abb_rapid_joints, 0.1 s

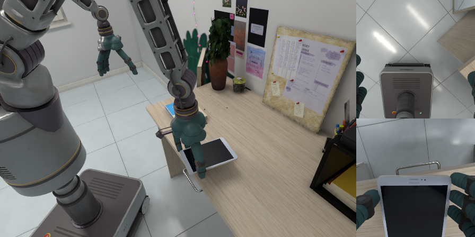R joints 75 29 -7 118 7 13 -124, 127 -730 90, 2 -1 -100, 81 59 1, 134, tips 0 -85 232, 37 77 234, 0 78 234, -37 78 235. L joints -31 54 -11 97 -15 39 126, 646 -90 215, 0 0 -100, 0 -100 0, 202, tips 0 120 232, 37 -117 234, 0 -117 234, -37 -117 234. Torso joints 185. Camera -424 -939 747, 73 33 -60, 31 -94 -13
T_ROB_R: MoveAbsJ [75.1,29.1,-7.1,117.6,7.1,12.9,-123.6], vmax, fine, tool0;
T_ROB_R: g_MoveTo 133.9;
T_ROB_R: Set_thumb [0.0,-84.5,232.0];
T_ROB_R: Set_index [36.8,77.1,234.3];
T_ROB_R: Set_middle [0.0,77.7,234.4];
T_ROB_R: Set_ring [-36.8,77.8,234.6];
T_ROB_L: MoveAbsJ [-31.0,53.7,-10.9,96.9,-15.1,39.1,126.5], vmax, fine, tool0;
T_ROB_L: g_MoveTo 201.7;
T_ROB_L: Set_thumb [0.0,119.6,231.8];
T_ROB_L: Set_index [36.8,-116.9,234.5];
T_ROB_L: Set_middle [0.0,-116.9,234.5];
T_ROB_L: Set_ring [-36.8,-116.9,234.5];
Set_torso [184.7];

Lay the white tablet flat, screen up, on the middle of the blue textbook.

T_ROB_R: MoveAbsJ [66.4,28.7,-10.8,119.6,11.0,12.1,-112.7], vmax, fine, tool0;
T_ROB_R: g_MoveTo 118.6;
T_ROB_R: Set_thumb [0.0,-61.4,232.0];
T_ROB_R: Set_index [36.9,65.1,234.4];
T_ROB_R: Set_middle [0.0,63.7,234.4];
T_ROB_R: Set_ring [-36.9,63.9,234.5];
T_ROB_L: MoveAbsJ [-31.0,53.7,-10.9,96.8,-15.1,39.2,126.4], vmax, fine, tool0;
